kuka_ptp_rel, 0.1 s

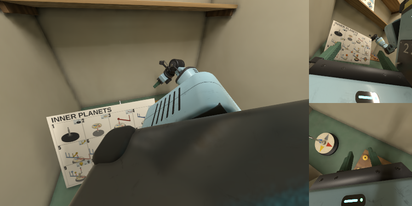R joints -22 51 82 88 -105 78 -22, 230 -800 181, 59 -24 -77, -37 -93 0, 45. L joints 3 -2 -11 131 -85 69 -64, 290 -1 181, 15 -94 29, -98 -10 17, 110. Torso joints 428. Base. Head -80 37. Camera 118 -86 553, 14 -79 -60, -98 -18 0

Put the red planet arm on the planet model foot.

R: PTP_REL {A1 0.51, A2 0.53, A3 0.08, A4 -5.45, A5 3.08, A6 0.93, A7 -8.50}
R: GRIP(45.4)
